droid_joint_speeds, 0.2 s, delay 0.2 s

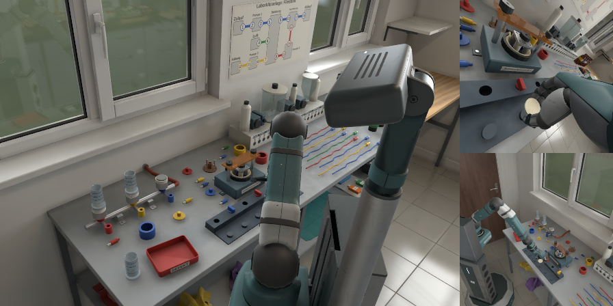R joints 90 43 104 -4 0, 74 -597 72, 0 0 -100, 0 -100 0, 36, tips 15 20 124, 22 71 126, 4 71 125. Torso joints 653. Base. Camera 115 641 1025, 9 -85 -53, -99 -14 5

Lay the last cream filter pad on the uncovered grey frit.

[-0.37, -0.18, 0.23, -0.05, -0.02, 0.78, 0.000, 0.000, 0.000, 0.000, 0.000, 0.000, 0.000, 0.000, 0.000, 0.000, 0.000, 0.000, 0.00]
